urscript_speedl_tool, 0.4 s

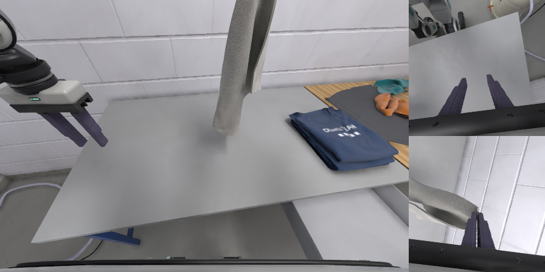R 107 -37 401, -28 51 82, -16 -86 48, 4. L -317 295 245, 0 100 0, -100 0 -1, 50. Base. Head 0 48. Camera 1326, 0 74 67, 100 0 0

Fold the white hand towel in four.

speedl(in_tool([0.033, 0.008, 0.015, 0.00, 0.08, -0.04]), a=5) # right
rq_move(255) # right
speedl(in_tool([0.000, 0.000, 0.000, 0.00, 0.00, 0.00]), a=5) # left
rq_move(156) # left
set_base([0.000, 0.000, 0.000])
set_head([0.00, 0.00])
